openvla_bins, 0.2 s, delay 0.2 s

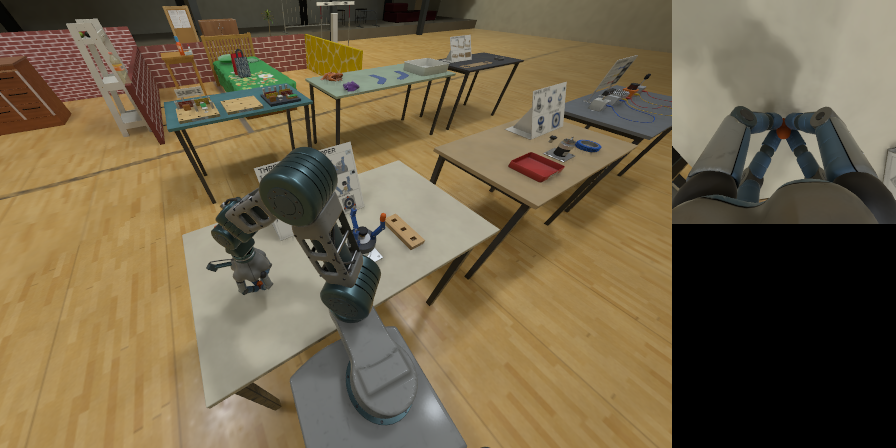R -252 196 738, 0 69 73, 51 -62 59, 14, tips 0 -16 157, 16 0 157, 0 17 157, -17 0 157. Base. Head -24 47. Camera 722, 0 -69 -73

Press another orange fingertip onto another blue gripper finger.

127 128 128 128 128 128 0 128 128 128 128 128 128 128 128 128 128 128 128 128 128 128 128 128
